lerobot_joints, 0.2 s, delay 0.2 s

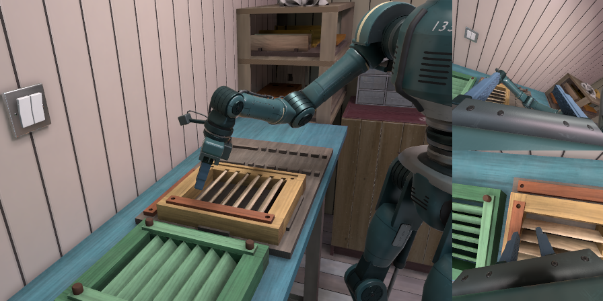R joints 49 7 -38 74 20 -94 48, 606 -99 112, 36 -4 -93, -23 -97 -5, 34. L joints 82 44 -8 143 -89 84 67, 284 101 574, 59 -78 -18, -71 -62 35, 110. Torso joints 486. Base. Camera 713 720 529, -19 -90 -38, -97 22 -4
{"right_j1.pos": 48.9, "right_j2.pos": 6.7, "right_j3.pos": -38.3, "right_j4.pos": 73.7, "right_j5.pos": 19.9, "right_j6.pos": -94.0, "right_j7.pos": 47.5, "right_grip.pos": 31, "left_j1.pos": 82.1, "left_j2.pos": 43.5, "left_j3.pos": -8.2, "left_j4.pos": 142.9, "left_j5.pos": -88.7, "left_j6.pos": 84.2, "left_j7.pos": 66.7, "left_grip.pos": 100, "t1.pos": 485.8, "forward.pos": 0.0, "left.pos": 0.0, "turn_left.pos": 0.0}

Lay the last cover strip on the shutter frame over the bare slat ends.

{"right_j1.pos": 47.3, "right_j2.pos": 14.8, "right_j3.pos": -35.0, "right_j4.pos": 75.6, "right_j5.pos": 31.1, "right_j6.pos": -87.4, "right_j7.pos": 27.3, "right_grip.pos": 31, "left_j1.pos": 82.1, "left_j2.pos": 43.5, "left_j3.pos": -8.2, "left_j4.pos": 143.0, "left_j5.pos": -88.8, "left_j6.pos": 84.2, "left_j7.pos": 66.7, "left_grip.pos": 100, "t1.pos": 485.8, "forward.pos": 0.0, "left.pos": 0.0, "turn_left.pos": 0.0}
